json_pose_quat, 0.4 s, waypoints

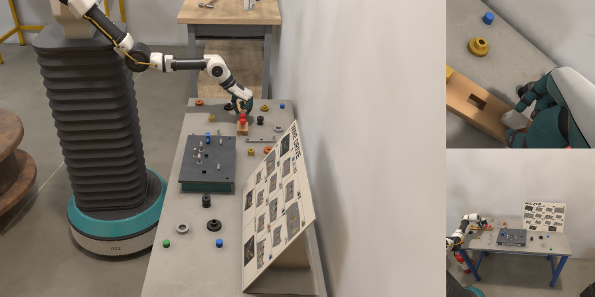R 623 -256 848, 0 0 -100, 99 -12 0, 13, tips 15 27 124, 15 67 125, 7 43 74, -10 40 66, -22 39 60. Base. Camera 426 -1743 1696, 6 82 -57, 100 -8 0
{"arm": {"position": [0.623, -0.256, 0.848], "rotation": [0.000, 0.748, 0.664, -0.003], "gripper": 0.013, "thumb": [0.015, 0.027, 0.124], "index": [0.015, 0.067, 0.125], "middle": [0.007, 0.043, 0.074], "ring": [-0.010, 0.040, 0.066], "little": [-0.022, 0.039, 0.060]}, "base": [0.000, 0.000, 0.000]}

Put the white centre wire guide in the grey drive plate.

{"arm": {"position": [0.624, -0.256, 0.848], "gripper": 0.003, "thumb": [0.014, 0.033, 0.124], "index": [0.015, 0.058, 0.125], "middle": [0.007, 0.043, 0.073], "ring": [-0.010, 0.040, 0.065]}}
